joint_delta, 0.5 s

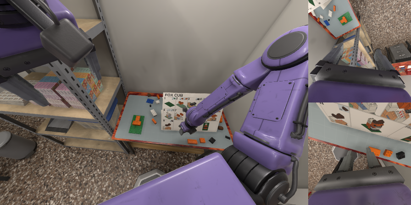R joints 146 33 -8 141 -100 -24 -97, 310 -301 125, 6 1 -100, 5 -100 0, 41. L joints 160 27 78 98 87 135 -135, 328 78 621, 26 14 -96, -45 89 1, 94. Torso joints 827. Base. Camera 122 -26 757, 59 -21 -78, -34 -94 0

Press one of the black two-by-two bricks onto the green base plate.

R513508180427354737163500 L500499500500500500501500 B500500500
